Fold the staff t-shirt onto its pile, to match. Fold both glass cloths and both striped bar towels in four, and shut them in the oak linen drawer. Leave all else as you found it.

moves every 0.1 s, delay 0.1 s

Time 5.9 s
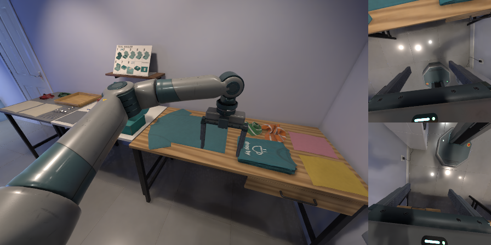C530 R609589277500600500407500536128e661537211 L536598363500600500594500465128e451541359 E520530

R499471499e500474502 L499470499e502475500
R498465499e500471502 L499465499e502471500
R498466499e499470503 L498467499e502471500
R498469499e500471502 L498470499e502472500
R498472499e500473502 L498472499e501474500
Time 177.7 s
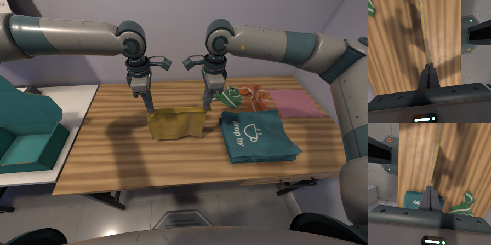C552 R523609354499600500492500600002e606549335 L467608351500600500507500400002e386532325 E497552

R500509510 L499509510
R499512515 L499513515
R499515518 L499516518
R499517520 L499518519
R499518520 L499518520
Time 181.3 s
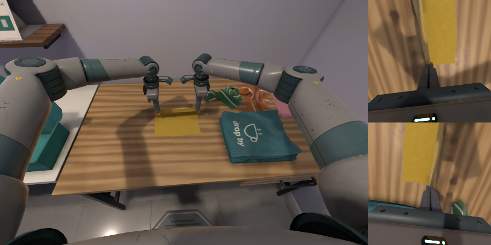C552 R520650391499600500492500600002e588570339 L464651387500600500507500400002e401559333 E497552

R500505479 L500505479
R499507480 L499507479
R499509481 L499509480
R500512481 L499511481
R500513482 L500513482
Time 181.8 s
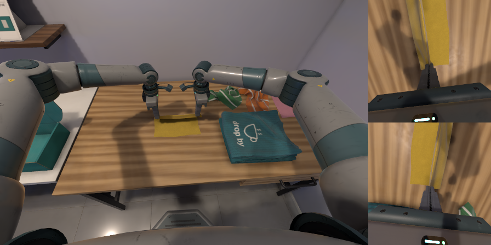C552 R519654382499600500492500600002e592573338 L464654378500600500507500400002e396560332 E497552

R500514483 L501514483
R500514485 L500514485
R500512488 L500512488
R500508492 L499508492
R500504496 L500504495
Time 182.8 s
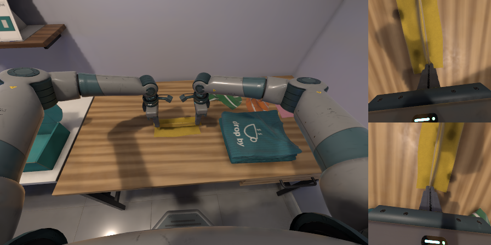C552 R519661375499600500492500600005e594577336 L464661371500600500507500400008e395564330 E497552

R501498490 L500498490
R501498488500500500511 L501498489500500500512
R501498488 L501498489
R501498490 L501497490
R501494493 L500493493e500494501
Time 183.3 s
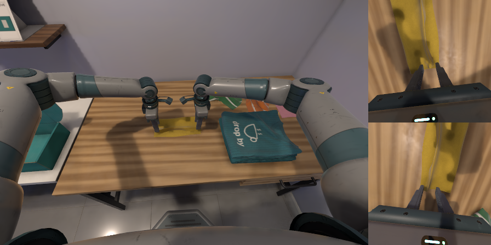C552 R519661371499600501492499600039e596577335 L464661367500600500507500400040e393564330 E497552

R500488496 L500488496
R500478498 L500478498
R500470498500500500497 L500470498500500500497
R500463497 L500463497
R500460497 L500460497
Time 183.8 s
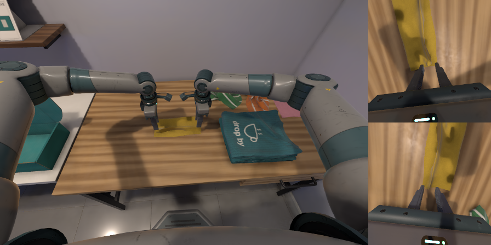C552 R519651370499600501492499600036e598572336 L464651366500600500507500400037e391557329 E497552

R501461497 L500461497
R501464498 L500464498
R501471497 L500471498
R500479498e500492501 L500479498e501487501
R500488498e497494502 L500488499
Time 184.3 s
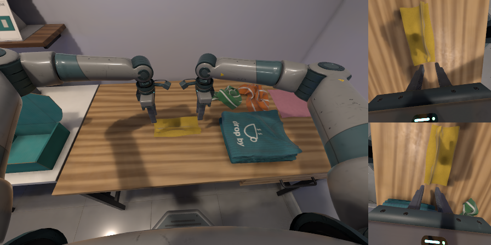C552 R520637369499600501492499600036e599565337 L464637366500600500507500400037e389550329 E497552

Re497495502 L500494499
hold
hold
hold
R499502499 L501502500500500500497
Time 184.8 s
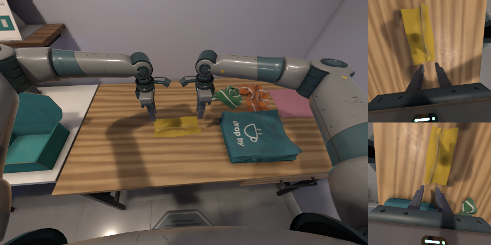C552 R519635369499600501492499600036e599563337 L464635365500600500507500400037e389548329 E497552

R498506501500500500497 L502506501
R496512502 L503512503
R495517504 L504517505
R494521504 L505521506
R494523505500500500497 L505523506500500500496
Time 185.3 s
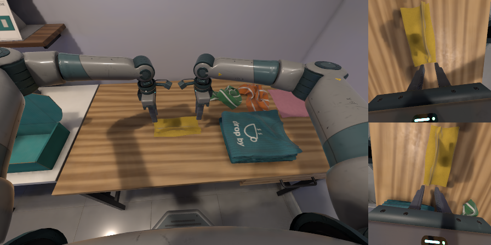C552 R518641371499600500492500600033e597566337 L465641367500600500507500400034e392552330 E497552

R494524504 L504525505
R495524504 L504525505e510515504
R496525503 L504525504e511514504
R496525502501500500496 L504524504501500500497
R496525502 L503524503
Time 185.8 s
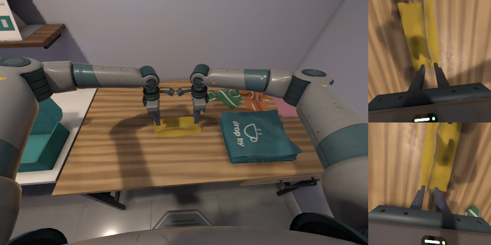C552 R515653373499600500492500600026e593573337 L467653370500600499507499400027e396559331 E497552

R497525501 L502526502
R498525501 L501525501
R499525500500501500500 L501525501
R500524500 L501523500
R499521499 L501522499500500500497
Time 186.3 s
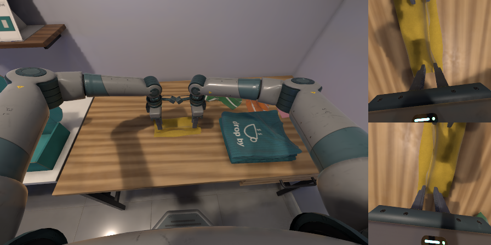C552 R515665373499600500493500600026e590579337 L468665371500600500507499400027e398566332 E497552

R500517499 L500517499
R500512499 L500512499
L500506499
R500502499
R500501499500500500497 L500501499500500500508
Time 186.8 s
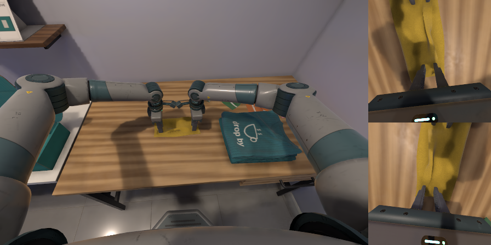C552 R514670374499600500493500600026e589582336 L468670371500600499507499400024e399570332 E497552

hold
hold
hold
hold
R500501498501500500506 L500500498501500500505
R500501497501500500511 L500500496501500500509
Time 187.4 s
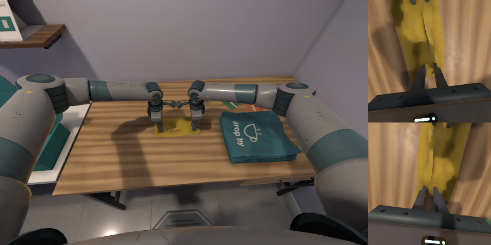C552 R514670374499600500493500600029e589582336 L467670371500600499507499400030e399570332 E497552

R500501495 L500501495
R501501494500500500505 L500501495500500500505
R501501494 L500501495
R501501495500500500505 L500501495500500500505
R501501495 L500501495
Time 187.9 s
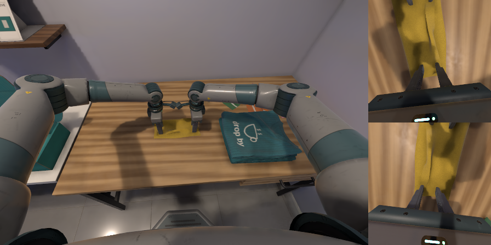C552 R514670372499600501493499600044e590582336 L468670370500600499507499400044e399570331 E497552

R500501495500500500505 L500501495500500500505
R500501495 L500501495e501498501
R500501495500500500505 L500500495500500500505
R501501495 L500500495
R501501495 L500501495
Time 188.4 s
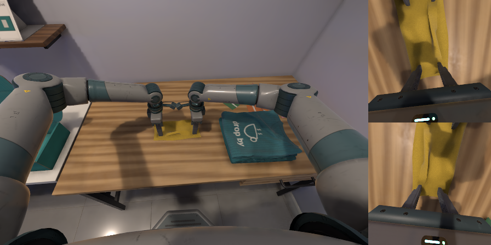C552 R514669371499600501493499600054e590582336 L468669368500600499507499400054e398568332 E497552

L500500496
R500500497
R500497498 L500496497
R500491498 L500491498
R501482499 L500482499
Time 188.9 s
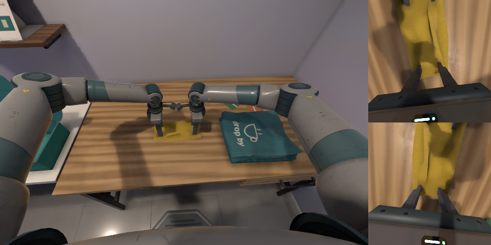C552 R514668370499600501493499600054e591582336 L468668367500600499507499400054e398568331 E497552

R501474499 L500474499
R501468499 L500468499
R500466499 L500466499
R500465499 L500465499
R500464499 L500464499
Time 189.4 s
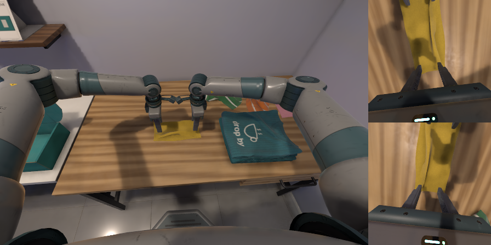C552 R515655370499600501493499600054e593575337 L468655368500600500507500400054e395561331 E497552

R500466498 L500466499e497481500
R500469498 L499469499e498482500
R501476499 L500475499e499486500
R501482499 L500482499e499489500
R500490499 L500490499
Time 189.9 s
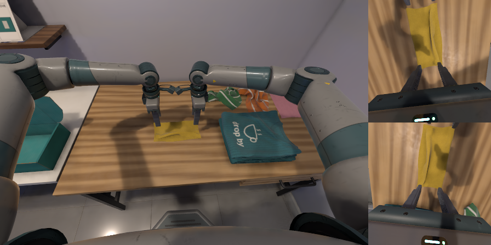C552 R515644370499600501493499600054e594569338 L468644368500600500507500400054e394554331 E497552

hold
hold
hold
hold
R506497498500501500500 L506504501500500500496
R512494498500503500496 L512510504500500500487
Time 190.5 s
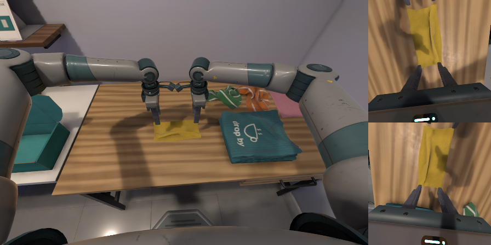C552 R515642370499600501493499600054e594567338 L468642368500600499507499400052e394552331 E497552

R522490497500506500500 L521518507
R530487496500509500496 L528524510500500500489
R535485495500511500500 L531528512
R537485495499512500496 L531529512499500500488
R536485496499512500500 L526528510
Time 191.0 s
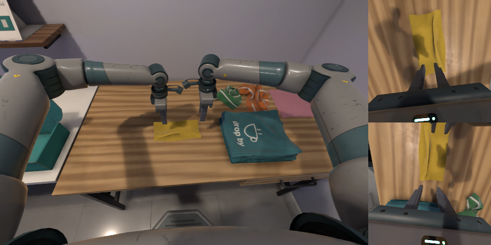C552 R526637369499600501505499600042e606564333 L478652372500600498507498400018e407560336 E497552

R534486497499513500500 L520527507500500499494
R531487499500514500500 L512525504
R529488499500514500500 L506522502500500500500e513513501
R526489500500514500500 L502519500500500500500
R522491500500514500497e515494491 L501515500
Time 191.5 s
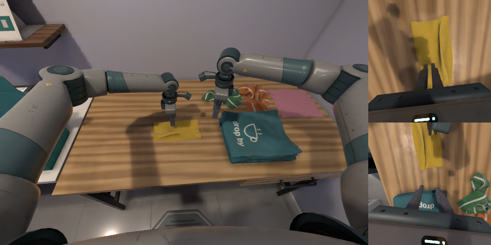C552 R540632368499600501525500597042e617562327 L485663374500600497507497400012e415567337 E497552

R516494500500511500500e510494494 L500512499
R511496499500508499500 L500508499
hold
R502498499
R500499499500501500500 L499499499
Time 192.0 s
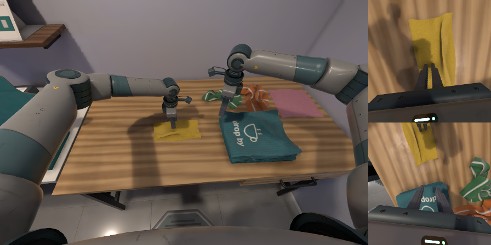C552 R546630368499600500538500593039e620560325 L485668375500600497507497400012e416570337 E497552

hold
R499499499
hold
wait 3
R498498499 L498499499
hold
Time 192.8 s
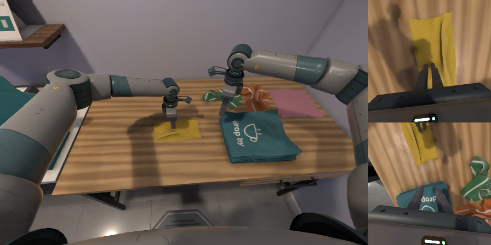C552 R547630368499600500539500592039e620560325 L485668375500600497507497400012e415570337 E497552

hold
hold
R499499499
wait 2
L499501499
L499503499
L499504499
L500504499
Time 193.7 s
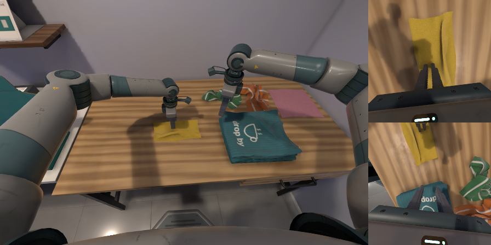C552 R546630368499600500539500592039e620560325 L485669375500600497507497400012e415570337 E497552

hold
hold
L499501499
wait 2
L500501497500500500509
L500501495500500500517
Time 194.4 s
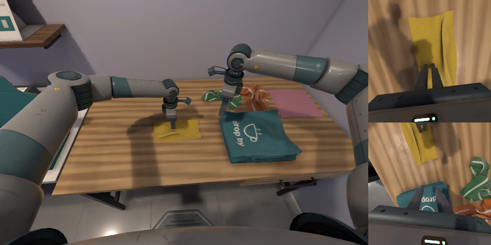C552 R546630368499600500539500592039e620560325 L485669375500600497507497400013e416571337 E497552

L500501493
L499501493500500500508
L499501492
L499501492499500500508
L499500492
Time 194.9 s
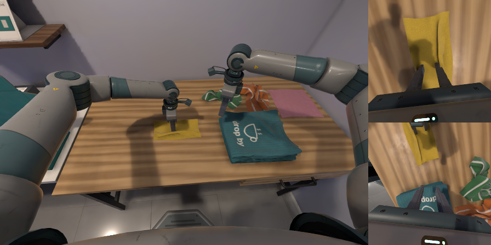C552 R546630368499600500539500592039e620560325 L485669372500600498507498400045e415571336 E497552

L499501492499500500509
L500501492
L500501492500500500508
L499501492
L499501492499500500508
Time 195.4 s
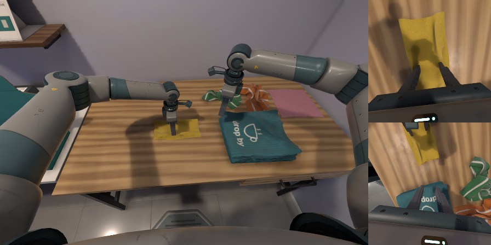C552 R546630368499600500539500592039e620560325 L485669370500600498507498400062e414571336 E497552

L499500492
L499500492499500500508
L499500492
L499501492500500500509
L500501492
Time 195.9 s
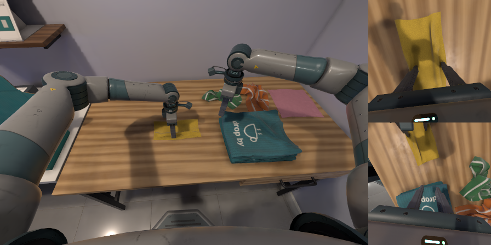C552 R546630368499600500539500592039e620560325 L485669367500600498507498400087e413571336 E497552

L500500492499500500508
L500500492
L499500493
hold
L499500496
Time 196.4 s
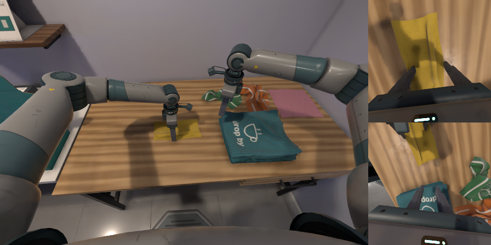C552 R546630368499600500539500592039e620560325 L485669365500600498507498400095e412571336 E497552

L499496497
L499491498500500500487
L499483499
L500476499500500499490e498485502
L500471499
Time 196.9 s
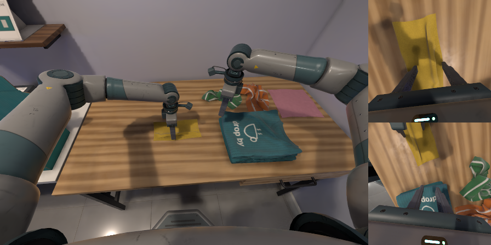C552 R546630368499600500539500592039e620560325 L485664364500600498507498400072e411568336 E497552

L499468499500500500492
L499468499
L499471499500500500496
L499477499
L499483498
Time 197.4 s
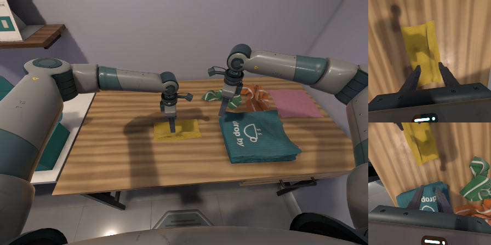C552 R546630368499600500539500592039e620560325 L485652365501600498507498400060e409560336 E497552

L499490499
L499495499
hold
hold
R496499499 L493496500500502500500
R492499498 L485492501500503500496
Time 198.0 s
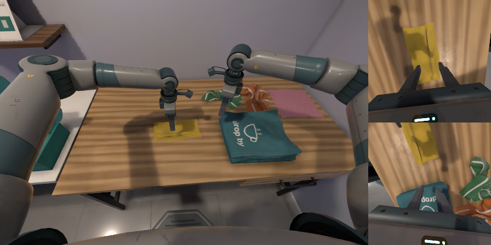C552 R546630368499600500539500592039e620560325 L485650364501600498507498400060e408559336 E497552

R485499498500502500500 L472486503500506500500
R479499497500503500500 L461482504500508500496e471487490
R473499497500503500500 L454478506501510500500e465482487
R470498497500503500500 L450476506501510500496
R468499497500503500500 L450477505501511500500
